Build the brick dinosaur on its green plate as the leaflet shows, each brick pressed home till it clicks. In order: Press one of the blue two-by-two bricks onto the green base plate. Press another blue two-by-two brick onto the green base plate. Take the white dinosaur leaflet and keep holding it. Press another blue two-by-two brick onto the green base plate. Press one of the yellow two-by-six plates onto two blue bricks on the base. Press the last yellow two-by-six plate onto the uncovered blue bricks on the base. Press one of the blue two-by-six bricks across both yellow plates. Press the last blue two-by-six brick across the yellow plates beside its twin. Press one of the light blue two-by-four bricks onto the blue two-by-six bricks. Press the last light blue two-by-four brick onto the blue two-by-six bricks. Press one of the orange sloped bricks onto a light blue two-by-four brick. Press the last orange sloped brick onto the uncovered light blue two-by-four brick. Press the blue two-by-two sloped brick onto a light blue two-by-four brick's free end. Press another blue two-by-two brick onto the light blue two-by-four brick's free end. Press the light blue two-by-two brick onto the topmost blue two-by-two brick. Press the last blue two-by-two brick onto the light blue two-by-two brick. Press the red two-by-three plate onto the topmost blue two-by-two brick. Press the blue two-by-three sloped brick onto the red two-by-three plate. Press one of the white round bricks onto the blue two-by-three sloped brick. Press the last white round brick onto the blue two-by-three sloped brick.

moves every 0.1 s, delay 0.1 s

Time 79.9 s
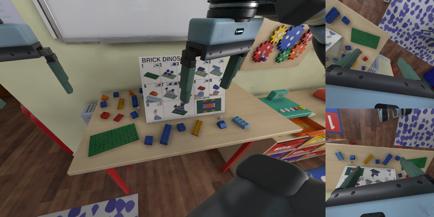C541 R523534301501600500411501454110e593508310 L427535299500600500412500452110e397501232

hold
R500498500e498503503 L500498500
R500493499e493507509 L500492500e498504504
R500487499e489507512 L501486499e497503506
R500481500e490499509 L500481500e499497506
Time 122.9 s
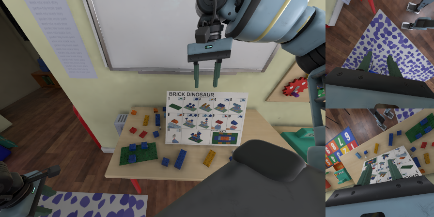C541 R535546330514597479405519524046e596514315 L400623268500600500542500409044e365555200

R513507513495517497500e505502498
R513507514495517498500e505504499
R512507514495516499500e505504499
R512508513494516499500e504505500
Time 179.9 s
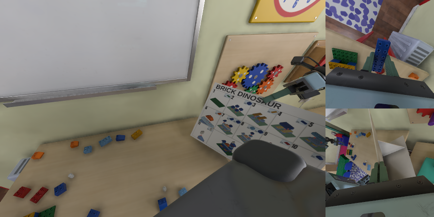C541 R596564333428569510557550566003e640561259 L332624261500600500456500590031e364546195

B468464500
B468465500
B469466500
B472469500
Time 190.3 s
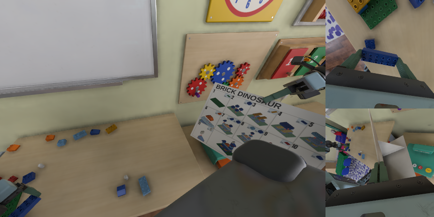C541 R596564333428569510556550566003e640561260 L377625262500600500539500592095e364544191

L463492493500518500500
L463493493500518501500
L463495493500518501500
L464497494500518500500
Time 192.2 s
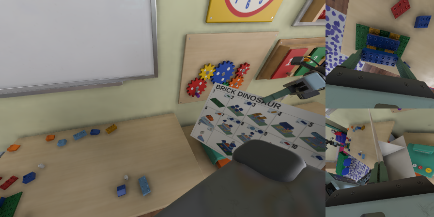C541 R596564333428569510557550566003e640561260 L335622254500600500590501544095e364545186

L501511502
L500514501
L500513500
L500509500
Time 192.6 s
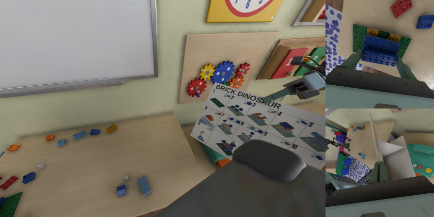C541 R596564333428569510557550566003e640561260 L335627255501600499590500544095e364546189

L500505500
L500503500
L500503500
L500503500
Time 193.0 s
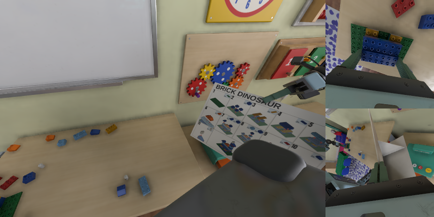C541 R596564333428569510557550566003e640561260 L335629255500600499590500544095e364547189

L499503500
hold
L500503500
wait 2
L500501500
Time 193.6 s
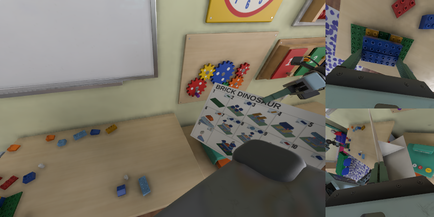C541 R596564333428569510556550566003e640561260 L335629255500600499590501544095e364548190

L500499500
L499498500
hold
hold
L500501500
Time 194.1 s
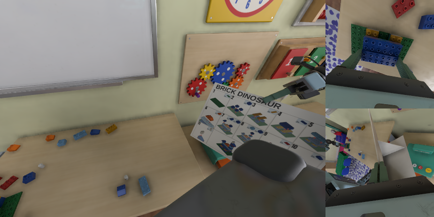C541 R596564333428569510557550566003e640561260 L335629255500600499590500544095e364547190

L500502500
L500503499
L500503499
L500503500
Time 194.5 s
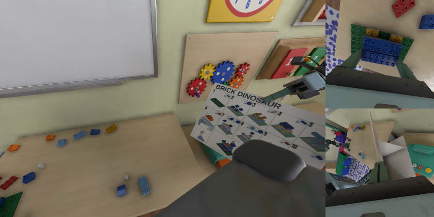C541 R596564333428569510556550566003e640561260 L335629255500600499590500544095e364548190

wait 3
L500507499
L500511499
L500514499
L500516499
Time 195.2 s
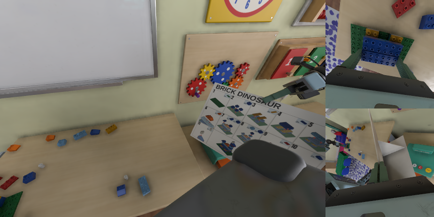C541 R596564333428569510556550566003e639562260 L334630255500600499590500544095e364548190

L500514499
L500513499
L500507499
L500502499
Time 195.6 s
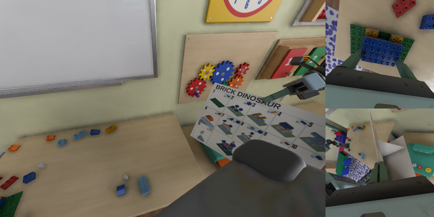C541 R596565333428569510556550566003e639562260 L334630255500600499590500544095e363548191

L500501499
hold
hold
hold
L500500500500500499513
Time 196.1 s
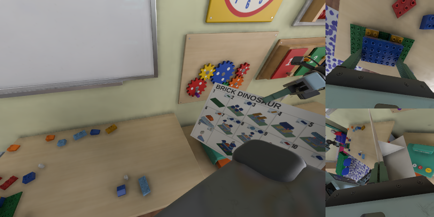C541 R596564333428569510556550566003e640561260 L335630255500600499590500544095e364548190

hold
hold
hold
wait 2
L502490500500502500500
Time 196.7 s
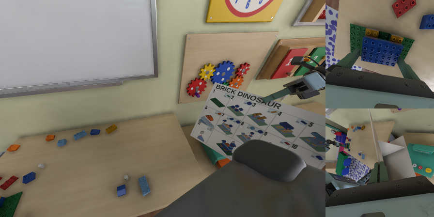C541 R596564333428569510556550566003e640561260 L335630255501600499590500544108e364548190

L505480501500503500500e500490494
L511479502500507500500e500489494
L519486503500512500460
L525493505500516500460
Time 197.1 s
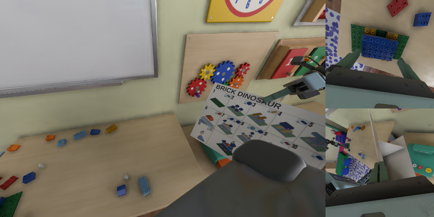C541 R596564333428569510557550566003e640561260 L337624255501600499592500539108e364545188

L529498506500518500460
L530500506500519500464
L530500506500519500500
L530500506500519500500
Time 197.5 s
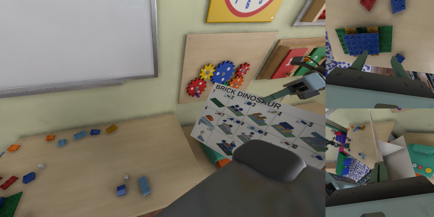C541 R596564333428569510557550566003e640561260 L349622258500600499599500514059e364544186

L531501506500519499500
L531501506500519499500
L531501506500519499500e500497507
L530501506500519500500e500496509
